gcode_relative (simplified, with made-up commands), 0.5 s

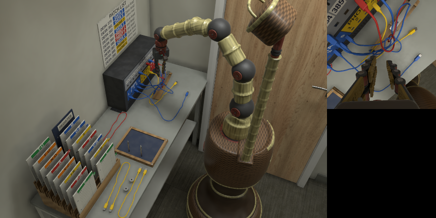R 540 -293 1017, 3 -3 -100, -83 -56 -1, 24. Camera 166 1292 2308, 15 -69 -71, -98 -22 0

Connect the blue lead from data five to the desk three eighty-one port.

G91 G1 X-19.7 Y-99.3 Z-17.3 A8.2 B4.6 C-30.5 S23.7
